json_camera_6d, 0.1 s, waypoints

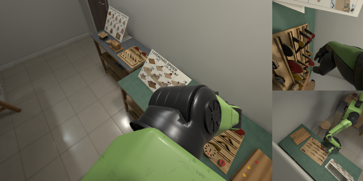R 372 177 721, 68 72 13, 64 -67 38, 20, tips 15 30 124, 24 64 125, 6 64 125, -10 40 66. Base. Head -52 58. Camera 848, 0 -53 -85
{"arm": {"position": [0.372, 0.177, 0.721], "rotation": [-0.360, 0.175, 0.916, 0.640, -0.668, 0.379], "gripper": 0.020, "thumb": [0.015, 0.030, 0.124], "index": [0.024, 0.064, 0.125], "middle": [0.006, 0.064, 0.125], "ring": [-0.010, 0.040, 0.066]}, "base": [0.000, 0.000, 0.000], "head": [-0.907, 1.011]}

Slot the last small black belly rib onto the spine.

{"arm": {"position": [0.372, 0.177, 0.721], "rotation": [-0.360, 0.175, 0.916, 0.639, -0.669, 0.379], "gripper": 0.020, "thumb": [0.015, 0.029, 0.124], "index": [0.024, 0.064, 0.125], "middle": [0.007, 0.064, 0.125], "ring": [-0.010, 0.041, 0.065]}, "base": [0.000, 0.000, 0.027], "head": [-0.906, 1.012]}
